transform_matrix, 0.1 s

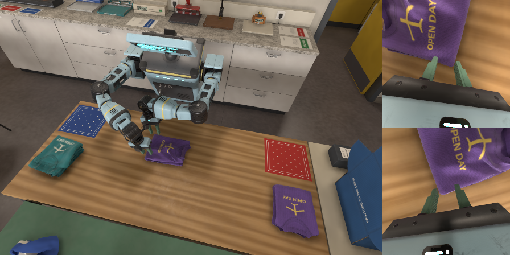R 549 -42 863, -13 22 -97, 3 98 22, 40. L 397 -43 865, 15 22 -96, -3 -97 -22, 40. Base. Camera 1199 314 1865, -66 -11 -74, -20 98 4
right matrix: -0.991 0.025 -0.131 0.549 -0.004 0.976 0.218 -0.042 0.133 0.216 -0.967 0.863; gripper: 0.040
left matrix: 0.988 -0.029 0.151 0.397 -0.062 -0.974 0.217 -0.043 0.140 -0.224 -0.964 0.865; gripper: 0.040
base: 0.000 0.000 0.000

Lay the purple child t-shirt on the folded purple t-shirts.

right matrix: -0.991 0.025 -0.131 0.549 -0.004 0.976 0.217 -0.043 0.133 0.216 -0.967 0.860
left matrix: 0.988 -0.029 0.149 0.397 -0.061 -0.975 0.216 -0.044 0.139 -0.222 -0.965 0.862
